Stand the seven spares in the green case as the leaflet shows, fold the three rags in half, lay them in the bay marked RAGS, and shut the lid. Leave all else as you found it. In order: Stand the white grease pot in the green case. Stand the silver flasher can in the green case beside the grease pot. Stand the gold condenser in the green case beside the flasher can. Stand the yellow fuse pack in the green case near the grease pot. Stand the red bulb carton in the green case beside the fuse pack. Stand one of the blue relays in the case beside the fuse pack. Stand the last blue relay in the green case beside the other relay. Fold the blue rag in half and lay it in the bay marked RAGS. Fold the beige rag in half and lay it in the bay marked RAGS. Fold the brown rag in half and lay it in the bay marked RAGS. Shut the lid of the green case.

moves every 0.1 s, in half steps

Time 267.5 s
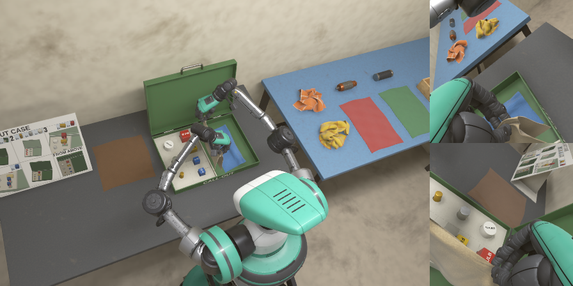C556 R533864518500600501407500464000t516544622i521557625m504554625r488551622l472553610e613837475 L551863471500600499408500461000t516456622i521442625m504443624r487447622l472445609e487841397

R506532532 L512530533502496501500
R509534527 L513530529502496501500
R511536521 L514532523502496501500
R515538514 L515538517
R517540511 L517542511
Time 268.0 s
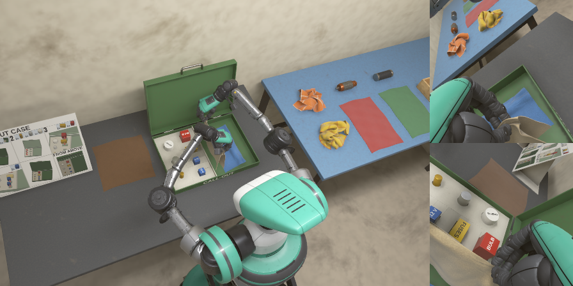C556 R535873524500600500406500465000t516544622i521557625m504554625r488551622l472553610e610838474 L555872478500600500409499459000t516456622i521442625m504443624r487447622l472445609e491844401

R521538508 L520540510
R524534510499500502500 L524536510
R530530512498500503500 L529534511501500503500
R534530514498500503500 L534532514500500504500e525500520
R534530514497500505500 L535530515497498505500
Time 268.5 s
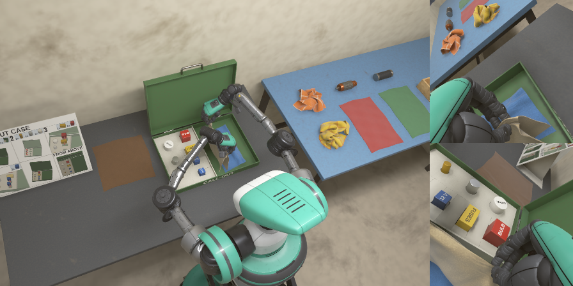C556 R541881527499600499406498465000t516544622i521557625m504554625r488551622l472553610e615844475 L560880481499600500409499459000t516456622i521442625m504443624r487447622l472445609e496847404

R534528514497500505500 L535528515496500507500
R535526515497500505500 L536528513497500508500
R535526515499500506500 L536526513497500508500
R535528515497500508500 L535526515497500508500
R535528515 L535528515497500508500
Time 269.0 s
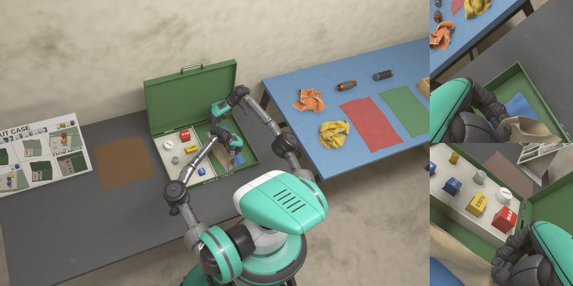C556 R550889531493600497407492465000t516544622i521557625m504554625r488551622l472553610e621848476 L570889485492600496409491459000t516456622i521442625m504443624r487447622l472445609e505847410

R534530514497500505500 L536530513499500506500e537488521
R534528514497500505500 L536530513499500506500e538482519
R534530514497500505500 L534528514497500508500e542488519
R534530514499500506500 L534530514497500508500i500509497e548498518
R532532513497502508500 L534532514497500508500
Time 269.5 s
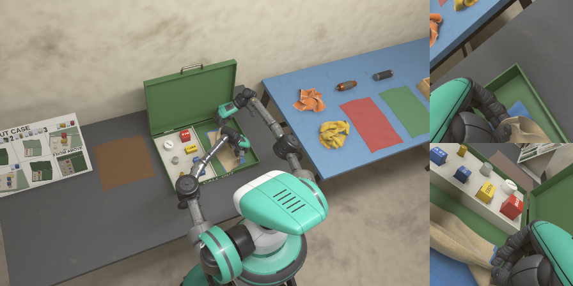C556 R559897535488599495407487465000t516544622i521557625m504554625r488551622l472553610e624851476 L578897489485599493410484459000t516457622i521442625m504443624r487447622l472445609e516845415

R532528513497500508500 L534530514497500508500
R530528512498500503500 L530528512499500506500
R524522510499500502500 L526524511500500504500
R518516509 L519518507
R513510506 L514512504
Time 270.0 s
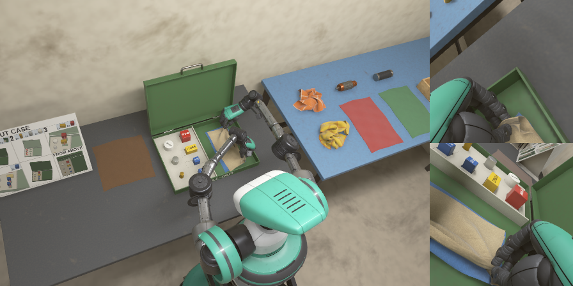C556 R566903538484598493408482466000t516544622i521557625m504554625r488551622l472553610e621851476 L585903492481598492411479460000t516457622i521442625m504443624r487447622l472445609e528846418

R506504501 L508506503l500501500
hold
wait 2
R500500500
hold
Rt500508497 L498498499501500498500t500493497i499508497
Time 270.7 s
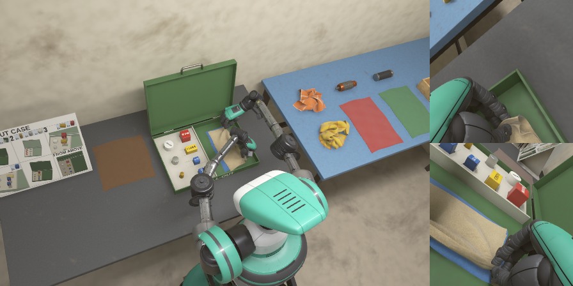C556 R566904538484599493408483466000t516544622i521557625m504554625r488551622l472553610e620850475 L586904492481598492411479460000t516457622i521442625m504443624r487447622l472446609e529847418

R500498500501500498500t500502500i500495499m500500499r500503500l500502500 L498498499502500497500t500494498m500502500
R498498499502500497500t499493502i500501500m500505501r500507500l499508500 L498498499501500494500t500495499i500507498r500500499l500499500
R498498499501500494500t499490502i500503500m500506501r500507499l500509500 L498498499503500492500t500501500i500503499m499500500r500497500l500496500
R498498499501500494500t499487502i500505500m500507501r500508500l500505499 L498496499503500492500t499509502i500497500m500495501r500492500l500493500
R498498499503500495500t499492501i500505500r500506500l501505500 L498496499504500493500t499511502i500495500m500494501l500492500
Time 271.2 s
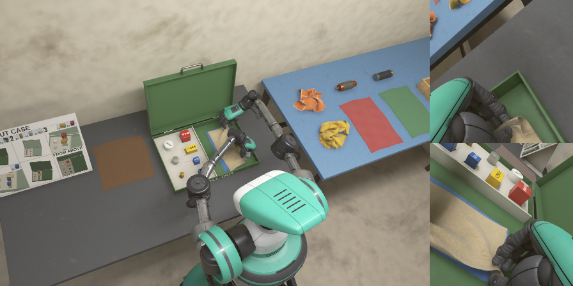C556 R566904538488599494407486465010t515535624i521560625m504560625r488559621l472561609e621850476 L586904492486599494410484459002t516460623i521443625m504442625r487444622l472442609e526848417

R498498499503500495500t500495500i500504500m500504500r500505500l501505500 L497498498503498492500t499510502i500494501r500493500l500493500
R498498499503500495500t500497500i500504500m500504500r500504500l500505500 L497500498503498492500t500508501i500495500m500496500r500494500l501493500
R498498499501500494500t500496500i500504500m500504500r500504500l500504500 L498498499503500492500i500496500m500497500r500495500
R500500500501500494500t500496500i500504500m500504500r500505500l500504500 L498496499504500493500t500505500i500495500m500495500r500495500l500495500
R500496500503500495500 L500496500504500493500
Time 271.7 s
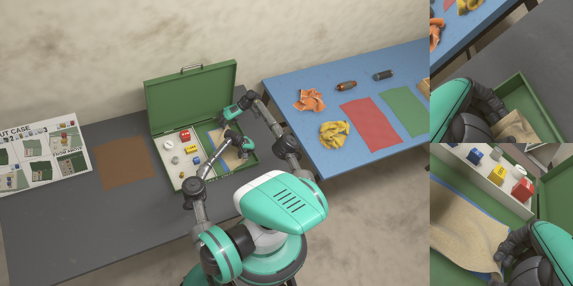C556 R566904538493600497407492465025t515527624i521567625m504567625r488567621l472569609e622851476 L586903492493600497409492458025t515473625i521433626m504433626r487433622l472431609e522850416

R504492500503500495500r500502500l500502500 L503494502503500492500
R508488503503500492500 L508490503503500492500
R510484504504500490500 L511484502504500490500e491494499
R508476503505500492500t500498500i500502500m500501500r500501500l500501500 L508476503505500492500t500501500i500499500m500499500r500498500l500499500e490486501
R506466501 L503466502503500495500
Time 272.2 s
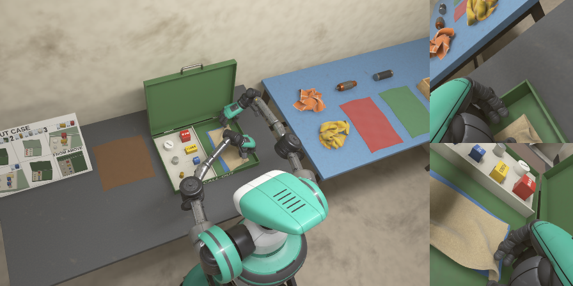C556 R568900539500600500406500465028t515525624i521569625m504568625r488569621l472571609e625850476 L588899493500600500409500458028t515474625i521431626m504432626r487431622l472429609e519850415

R501458498t500497500i500502500m500503500r500502500l500503500 L500458500t500502500i500498500m500498500r500498500l500497500
R494456494m500502500l500502500 L496456495
R484456488t500497500i500503500m500503500r500503500l500503500 L484456488t500504500i500497500m500497500r500497500l500497500e473472497
R471456479 L471456479e457470490
R461458471t500497500i500503500m500503500r500503500l500503500 L460458473t501504500i500497500m500497500r500497500l500497500e447470483
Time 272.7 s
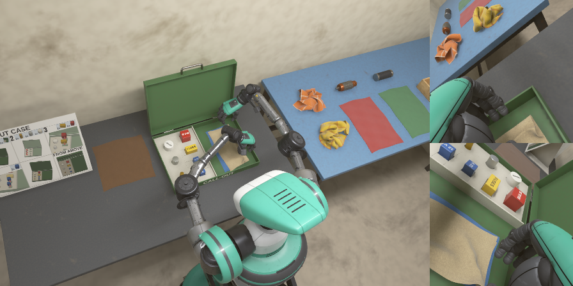C556 R565890537500600500406500465035t515522624i521572625m504572625r488572622l472574609e628847477 L585890491500600500409500458035t514478625i521428626m504428626r487428622l472426609e514844415

R456458468i500502500 L458458469e447472479
R456460468t501496500i500503500m500503500r500503500l500504500 L457458466t500503500i500497500m500496500r500497500l500496500e448476477
R458458469 L458456469e452480475
R460462470t500497500i500503500m500503500r500503500l500503500 L461462471t500503500i500497500m500497500r500497500l501497500e458486476
R465464473 L464464475e464486478
